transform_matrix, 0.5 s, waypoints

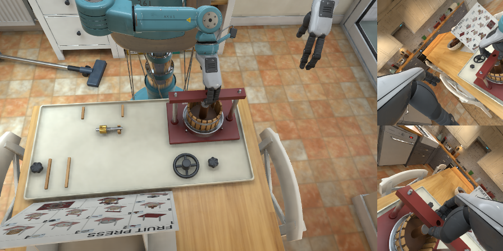R 461 139 183, -1 -4 -100, 100 6 -1, 26, tips 18 26 124, 22 67 125, 5 67 125. L 424 391 329, 0 0 -100, -98 17 0, 96, tips 15 12 123, 21 -106 124, 4 -106 125. Base. Camera 932 -12 860, -47 10 -88, 10 99 6
right matrix: -0.058 0.998 -0.010 0.461 0.998 0.058 -0.036 0.139 -0.035 -0.012 -0.999 0.183; gripper: 0.026; thumb: 0.018 0.026 0.124; index: 0.022 0.067 0.125; middle: 0.005 0.067 0.125
left matrix: -0.173 -0.985 0.002 0.424 -0.985 0.173 0.003 0.391 -0.003 -0.001 -1.000 0.329; gripper: 0.096; thumb: 0.015 0.012 0.123; index: 0.021 -0.106 0.124; middle: 0.004 -0.106 0.125
base: 0.000 0.000 0.000

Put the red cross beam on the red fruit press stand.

right matrix: -0.060 0.998 -0.012 0.461 0.998 0.059 -0.037 0.138 -0.036 -0.014 -0.999 0.195; gripper: 0.042; thumb: 0.016 0.015 0.125; index: 0.022 0.077 0.126; middle: 0.005 0.078 0.125
